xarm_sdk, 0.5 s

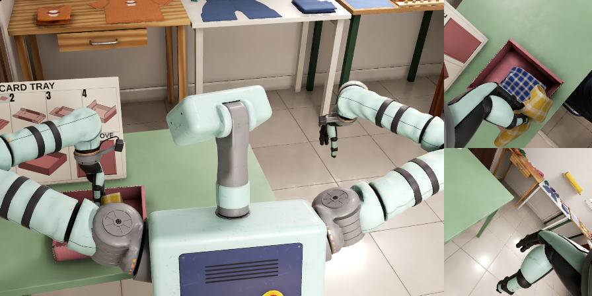R 488 -344 157, -17 0 -99, 99 1 -17, 67, tips 13 -1 105, 18 79 106, 3 80 105. L 345 281 133, -74 -1 -68, -68 0 74, 0, tips 11 -30 105, 21 -38 104, 4 -41 106. Base. Camera -636 157 972, 81 -14 -57, -16 -99 3
right.set_servo_cartesian([487.6, -344.5, 157.1, -170.2, -0.2, 90.3])
right.set_gripper_position(710)
right.move_thumb(12.5, -0.5, 104.7)
right.move_index(17.6, 79.2, 105.7)
right.move_middle(3.3, 79.5, 105.4)
left.set_servo_cartesian([345.1, 280.7, 132.6, 132.5, -0.3, -89.5])
left.set_gripper_position(0)
left.move_thumb(11.1, -30.0, 104.9)
left.move_index(20.6, -38.4, 104.3)
left.move_middle(4.3, -41.2, 105.9)
base.move(0.0, 0.0, 0.0)

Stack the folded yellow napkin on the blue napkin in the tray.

right.set_servo_cartesian([487.6, -344.7, 157.0, -170.2, -0.3, 90.3])
right.move_thumb(12.6, -0.3, 104.6)
right.move_index(17.6, 79.4, 105.6)
right.move_middle(3.4, 79.8, 105.4)
left.set_servo_cartesian([358.5, 280.7, 108.9, 127.1, -0.3, -89.5])
left.move_thumb(14.9, -50.3, 97.2)
left.move_index(15.8, -28.8, 99.8)
left.move_middle(3.9, -35.2, 102.1)
